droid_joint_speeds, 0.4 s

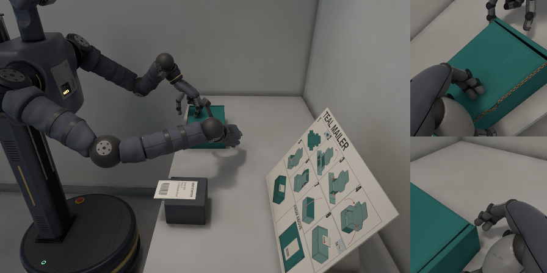R joints 59 17 -44 52 87 -61 1, 682 -38 806, -28 61 -74, 90 43 0, 71, tips 15 4 124, 24 89 126, 7 89 125, -10 40 66, -21 39 60. L joints 44 23 -36 111 33 -100 39, 543 106 841, -7 -7 -100, -99 14 6, 51, tips 15 -13 125, 24 -79 126, 7 -79 125, -9 -41 65, -21 -39 59. Torso joints 569. Base. Camera 664 -998 1380, -4 86 -51, 100 4 -1

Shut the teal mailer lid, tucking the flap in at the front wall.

[0.07, 0.05, 0.05, -0.08, 0.05, -0.10, -0.07, 0.50, -0.002, 0.032, 0.000, 0.001, -0.027, 0.000, 0.000, -0.032, 0.000, 0.000, 0.000, 0.000, 0.000, 0.000, 0.000, 0.16, -0.02, 0.06, -0.02, 0.14, -0.14, -0.07, 0.71, 0.000, -0.033, -0.002, 0.000, 0.030, -0.002, -0.001, 0.030, -0.002, -0.001, 0.001, 0.002, -0.001, 0.001, 0.003, 0.000, 0.000, 0.000, 0.000]
